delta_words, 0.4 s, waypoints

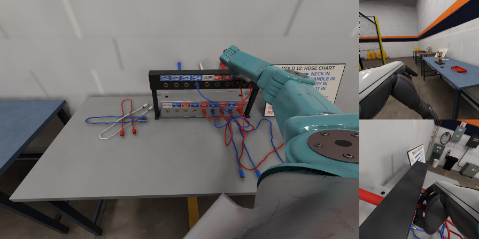R 305 404 709, -4 91 41, 99 8 -9, 3, tips 13 35 106, 19 60 109, 6 45 63. L -589 385 -141, -30 70 65, 95 25 16, 72, tips 15 12 123, 16 -106 124, 6 -44 74. Base. Head -42 42. Camera 1450, 0 67 74, 100 0 0

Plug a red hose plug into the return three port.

R up 1 near 2 tipaway 0 open 2t500498500i500501500m500499500 L left 1 down 1t500500500i500500500m500500500 B500500500 E500500
